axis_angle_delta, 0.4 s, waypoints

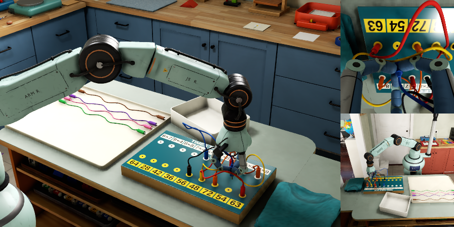R 395 -525 894, 1 0 -100, 50 87 0, 8, tips 0 -10 130, 12 4 132, -12 4 132. Base. Camera -552 -984 1669, 71 50 -49, 57 -82 -2

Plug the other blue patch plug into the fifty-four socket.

position: -0.3 0.0 -0.5; gripper: 0.0; thumb: 0.0 0.9 -0.6; index: -1.8 -0.8 -1.4; middle: 1.7 -0.8 -1.3
base: 0.0 0.0 0.0
